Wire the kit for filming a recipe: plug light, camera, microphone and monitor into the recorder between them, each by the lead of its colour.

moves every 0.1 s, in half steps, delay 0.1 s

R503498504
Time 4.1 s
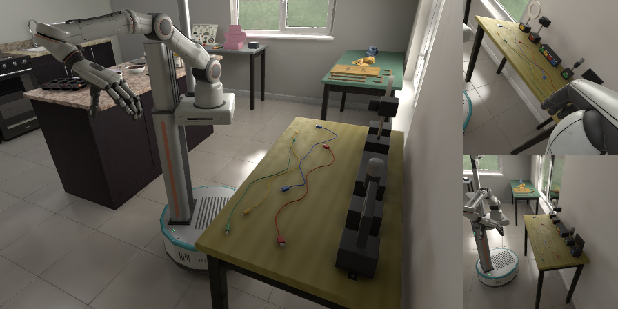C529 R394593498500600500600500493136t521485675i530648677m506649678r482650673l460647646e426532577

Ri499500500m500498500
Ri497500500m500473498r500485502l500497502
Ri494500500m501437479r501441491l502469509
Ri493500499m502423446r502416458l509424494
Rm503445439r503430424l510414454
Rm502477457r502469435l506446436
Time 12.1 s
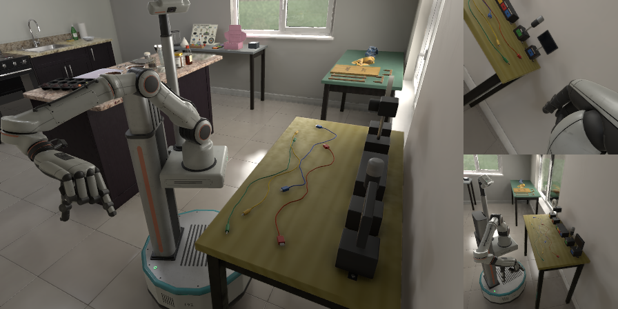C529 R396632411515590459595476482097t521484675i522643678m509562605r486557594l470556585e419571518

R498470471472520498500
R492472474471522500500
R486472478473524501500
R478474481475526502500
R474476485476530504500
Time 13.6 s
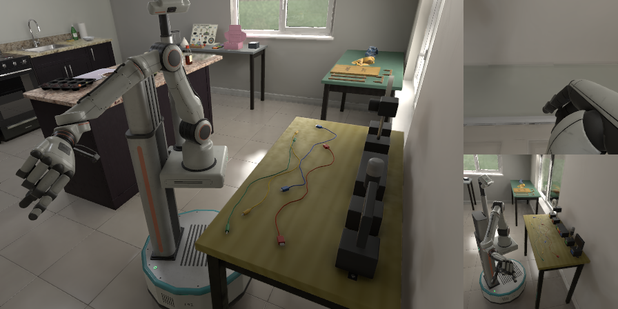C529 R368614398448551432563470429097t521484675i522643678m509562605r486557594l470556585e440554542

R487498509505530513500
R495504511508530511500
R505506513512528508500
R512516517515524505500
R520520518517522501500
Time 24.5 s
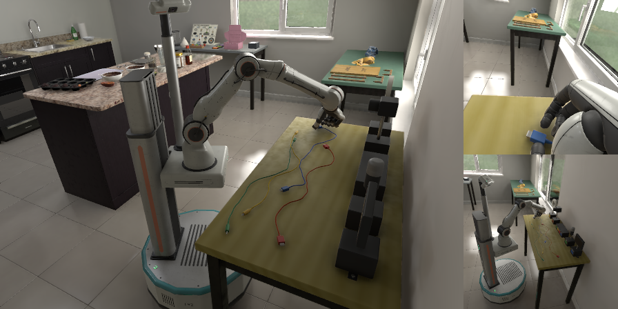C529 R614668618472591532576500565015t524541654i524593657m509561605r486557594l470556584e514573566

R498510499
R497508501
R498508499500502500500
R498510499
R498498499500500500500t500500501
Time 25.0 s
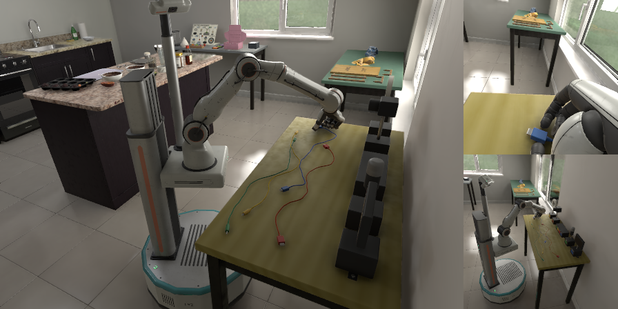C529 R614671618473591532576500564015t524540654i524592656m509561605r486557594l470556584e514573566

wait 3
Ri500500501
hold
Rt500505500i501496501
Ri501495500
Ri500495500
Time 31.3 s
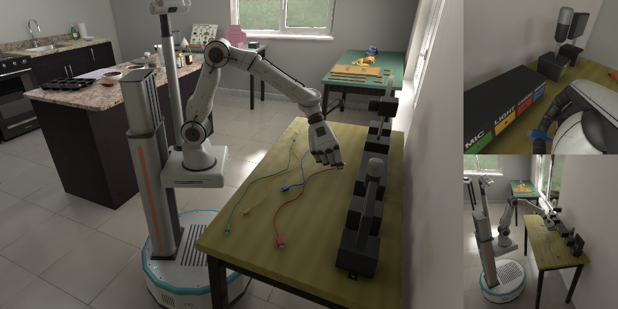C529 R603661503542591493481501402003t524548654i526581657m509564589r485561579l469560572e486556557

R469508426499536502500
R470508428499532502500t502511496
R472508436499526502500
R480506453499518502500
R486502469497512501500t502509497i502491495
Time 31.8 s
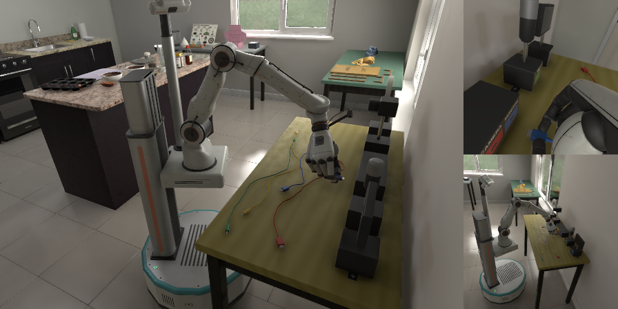C529 R595663483537591482454501411003t525548654i526581657m509564589r485561579l469560572e492559552

R491500487t501508497
Rt501504499i501495498m500501499
hold
hold
Ri501495497
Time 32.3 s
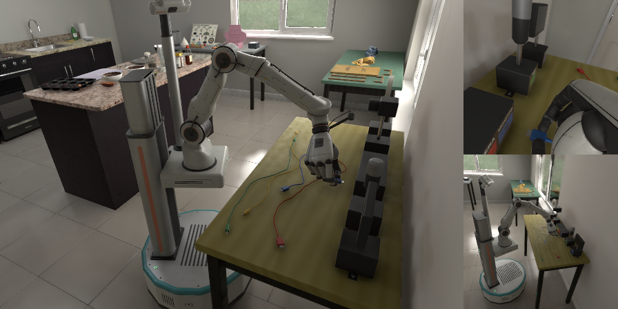C529 R593664480536591479451500413004t525548655i526582657m509565588r485561579l469560572e494560551

hold
hold
hold
R517500492503498499500
R534500485504496497500
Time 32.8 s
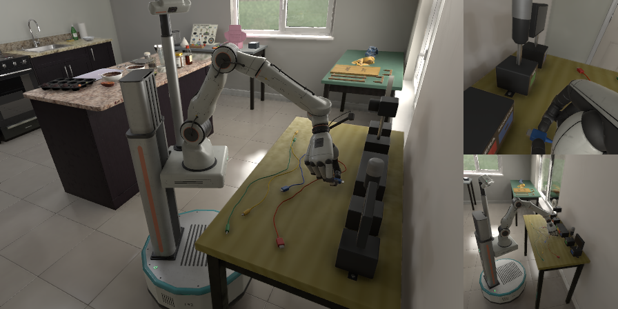C529 R595664480536591480451500413004t525548655i526582657m509565588r485561579l469560572e495561550

R535500481504494497500
R526498486502496496500t500506497i501494497m500499501
R518496491502498496500t500508497i501493497
R511496496501500498500t500506497i501494497
R505498498t500505498i501495497
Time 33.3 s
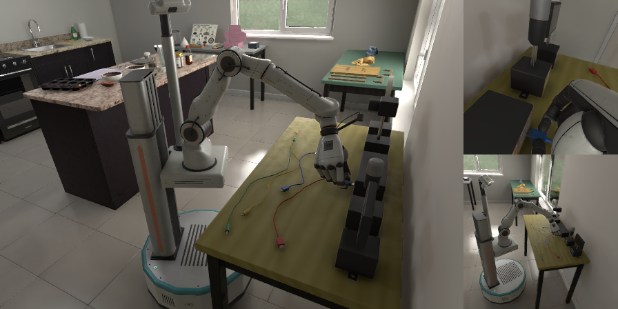C529 R602664477539591483454503411003t525548655i526582657m509564589r485561579l469560572e499563548

R503500499500502500500
R504498497498504499500i501495498
R505496498
Rt501506498i501494497
Rt502507498i501492497
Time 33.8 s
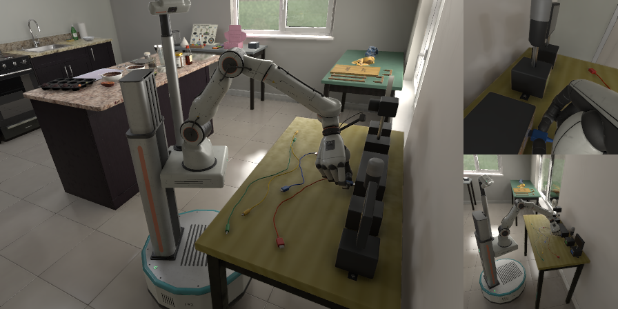C529 R603664476538591482452502412003t524548654i526582656m509564589r485561579l469560572e500564548

Rt502508497i502491496
Rt502509497
Rt502512495i502487493
Rt503518492i503482490
R503500499501502498500
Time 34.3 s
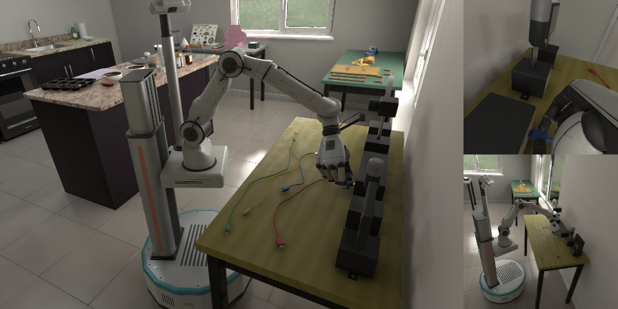C529 R603664476538590481452502412003t524549654i526582656m509564589r485561579l469560572e500564548

R505500498498506495500t503519492i504481490
R510500498495510491500
R512502499494512489500i504481489
R514502498494510489500
R517500497496506494500
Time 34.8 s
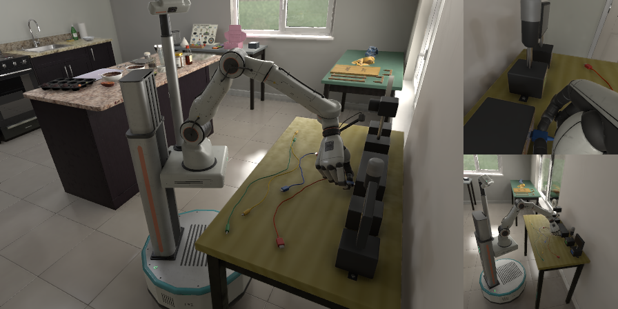C529 R604664476544586475444504417002t522550654i526582657m509564589r485561579l469560572e502565549

R518500495
hold
hold
R511500494
R513500495501496503500
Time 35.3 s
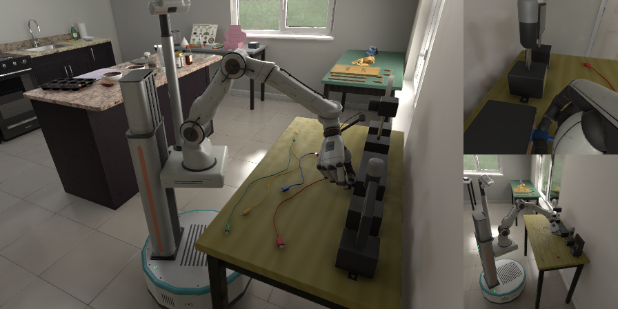C529 R605664475544586474443503418002t522550654i526582657m509564589r485561579l469560572e503565548

R514500493
R514500493
hold
hold
R507500499
R499500502
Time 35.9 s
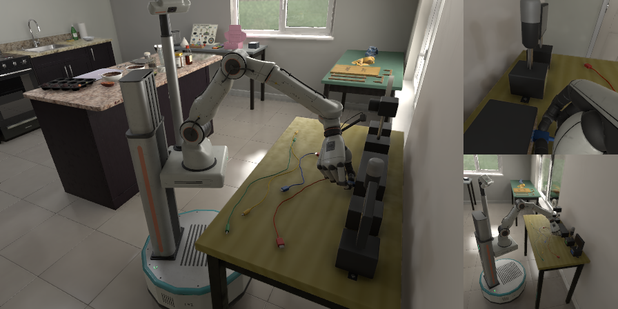C529 R606664475543586474444503417002t521550654i526583657m509564589r485561579l469560572e503566548

R496502503
R494502504
hold
R496500503
hold
Rt503518491
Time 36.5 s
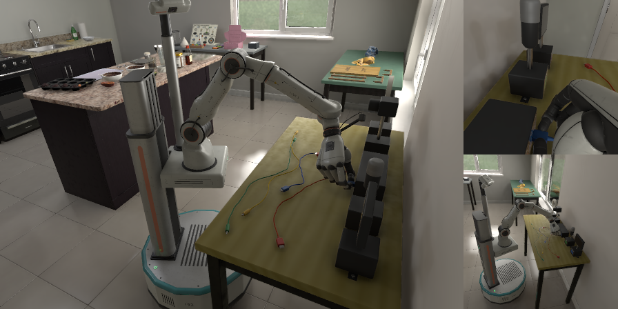C529 R605664475543587475445503417002t523550654i526582657m509564589r485561579l469560572e502565549

Rt502514494i502485492
R497500501t501505498i501495498
R499502502499500497500t500499500i501500500
Rt500498500i500501500
R499500502498500495500i500502500
R497500501498500495500t500497500i499502500
R497500501497500496500t501494500i500507499m500499502r500499502l500499502
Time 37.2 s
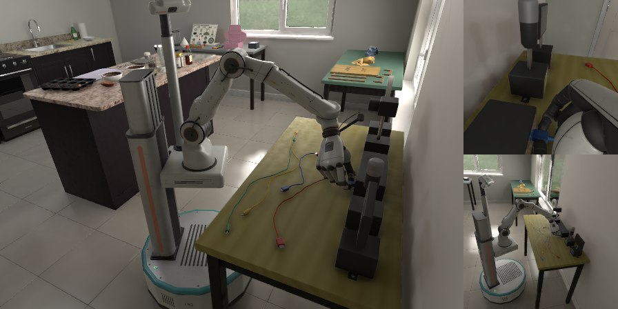C529 R605664475546585474445504417005t522548654i526585657m509564589r485561579l469560572e501565549

R494494504499504497500t500489501i498513499m500499508r501496504
R489486506500508500500t501491501i499510499m500499508r500497509l501497507
R481476509500516500500i499505500m500500509r500499506l502496506
R474472512500524500500t501499500m500500508r500500504l501498507
R469470514501530503500m500500507r500500503l501499506
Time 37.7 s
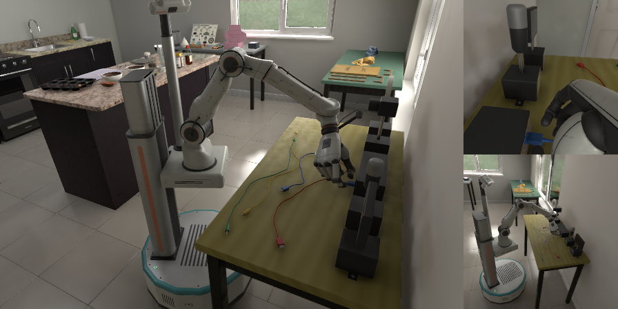C529 R602661477544584469438504422021t524537655i524597656m509562600r486557587l470555579e500564550

R465470512503536504500r500500503l500501504
R464474512503538504500r500500503l501500503
R465478512501538503500r500500503
R466482511501538503500r500500503
R465484508501540503500
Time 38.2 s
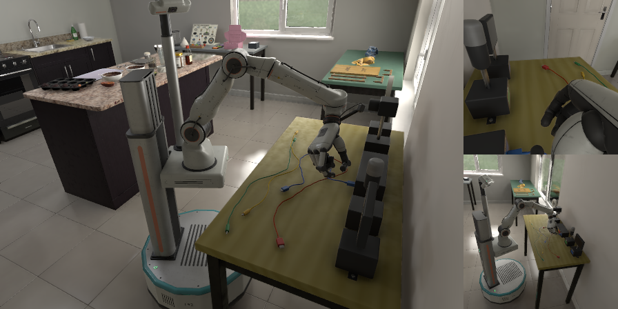C529 R592653480528586457414503450021t524537655i524597657m509562605r486557593l470555585e504566551

R466488506503540504500
R466492506504540502500
R466494506502538501500
R467494504502538501500
R467496504504540502500
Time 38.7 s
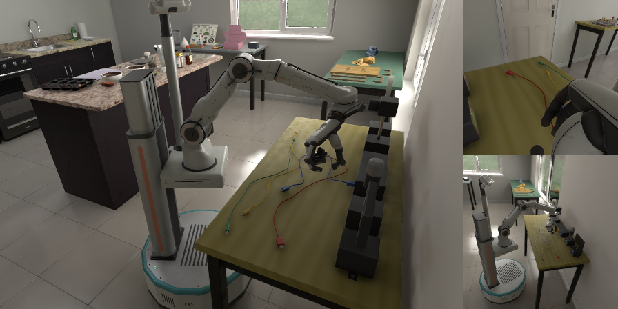C529 R582651481511587452401503484021t524537655i524596657m509562605r486557593l470555585e510571548

R468498503504540502500
R468502503504538502500
R468502503502538501500
R466504502502538501500
R467504500504538502500
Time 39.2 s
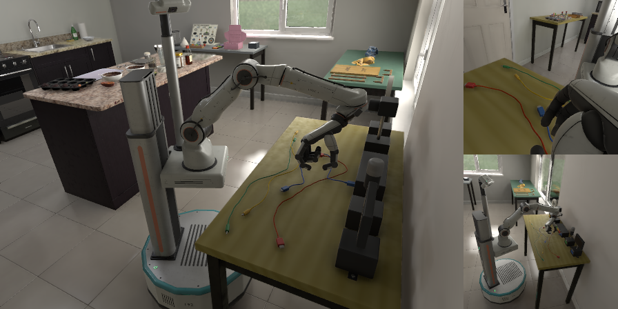C529 R573651482494588453402503517021t524537655i524596657m509562605r486557593l470555585e514575544

R468506498504538502500
R467508500503538499500
R465510499503538499500
R465510499503538499500
R465514499503538499500
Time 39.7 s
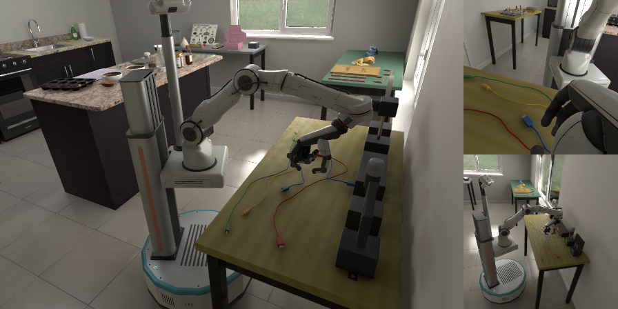C529 R564654483479589460414502551021t524537655i524596657m509562605r486557593l470555585e515578537

R463516498503538499500
R461520497504538500500
R462524496504538500500
R465528495503534499500
R469528495501528498500
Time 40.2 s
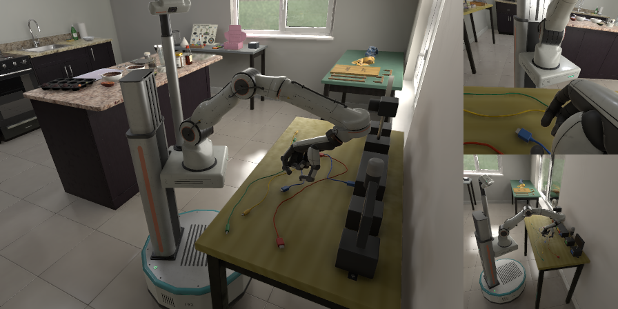C529 R552661482466590474440501580021t524537655i524596657m509562605r486557593l470555585e512580528

R478524496501520498500
R486518498501514498500
R492510498
R497502501501502498500
hold
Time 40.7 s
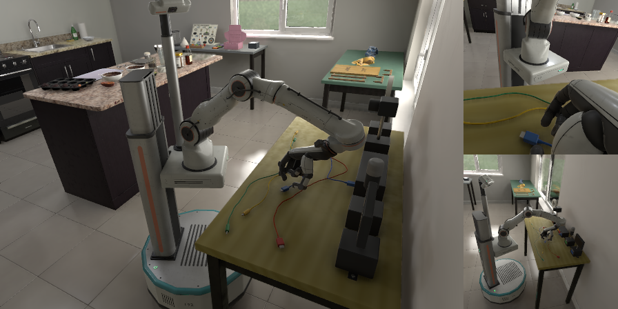C529 R549665482463591478450501587021t524537655i524596657m509562605r486557593l470555585e511580525

hold
R486508496500498500500t500503500i500497500
R477518492t500502499i500498499l500500499
R481522493t501507498i501493498m500500497r500500497l500501497
R490520498t500499500i500499500m500500501r500500501l500500499
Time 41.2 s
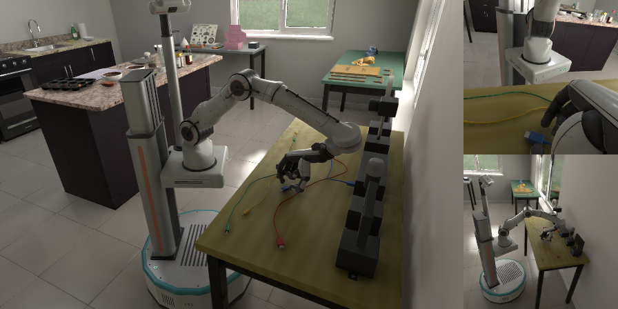C529 R546668481464591478450501586018t524539654i524594656m509562605r486557593l470555585e510580525

R496514500t500503499i500495499m500500499r500500499l500500499
R497508501t500498501i500501501m500500502r500500502l500500502
Rt500501500i500497500m499500500r499500500l501500500
R497500501500498500500t500499501i500502501m500500501r500500501l501500501
R497498501m500500501
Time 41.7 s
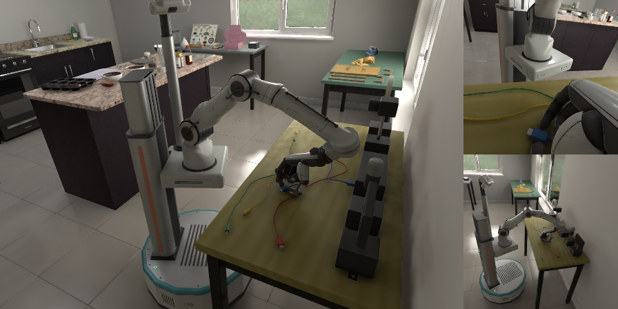C529 R546671480464591478450500586014t524541654i525591656m509562605r486557593l470556584e510580524

hold
Rt500503501i500498501
Rt500505500i500496500
Ri500495500
Rt500503500i500495500
Rt500502500i500495500
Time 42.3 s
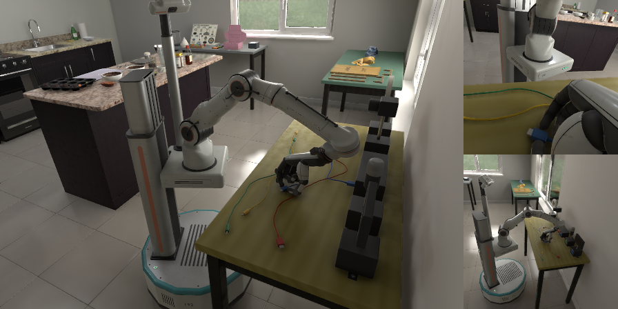C529 R546671480464591478449500586009t524545654i525589656m509562605r486557594l470556584e510580524

Rt500502500i501495500
Rt500503500i501495500
Rt500503500i501495500
Rt500501499i500498499
Rt501505497i501495496m500500496r500500497l500500497
